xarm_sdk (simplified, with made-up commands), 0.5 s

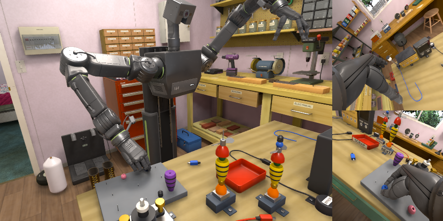R 356 -442 33, 2 34 -94, 100 -4 1, 4, tips 13 27 105, 13 51 106, 5 36 62, -8 34 55, -18 33 50. L 553 133 425, 0 0 -100, -100 0 0, 81, tips 13 10 103, 18 -89 104, 3 -90 105, -11 -90 102, -24 -88 86. Base. Camera 852 -763 419, -72 62 -31, 66 75 -5
right.set_servo_cartesian([355.8, -442.2, 33.3, 179.5, -20.2, 87.8])
right.set_gripper_position(42)
right.move_thumb(12.5, 27.0, 104.9)
right.move_index(13.3, 51.0, 105.9)
right.move_middle(5.1, 36.2, 62.4)
right.move_ring(-8.0, 33.9, 55.1)
right.move_little(-17.9, 32.9, 49.7)
left.set_servo_cartesian([552.8, 132.8, 425.5, 179.9, 0.1, -90.0])
left.set_gripper_position(850)
left.move_thumb(12.7, 10.4, 103.3)
left.move_index(17.7, -89.0, 104.3)
left.move_middle(3.3, -89.5, 105.2)
left.move_ring(-10.5, -90.1, 102.1)
left.move_little(-23.6, -87.9, 85.7)
base.move(0.0, 0.0, 0.0)

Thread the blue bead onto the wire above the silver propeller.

right.set_servo_cartesian([364.2, -439.7, 59.5, 179.6, -20.2, 87.2])
right.set_gripper_position(0)
right.move_thumb(14.4, 40.2, 100.2)
right.move_index(15.2, 39.3, 101.3)
right.move_middle(5.1, 36.3, 57.5)
right.move_ring(-7.9, 33.9, 50.8)
right.move_little(-17.1, 33.0, 45.9)
left.set_servo_cartesian([553.0, 132.6, 425.4, 179.9, 0.0, -90.0])
base.move(-0.1, -0.1, 0.0)
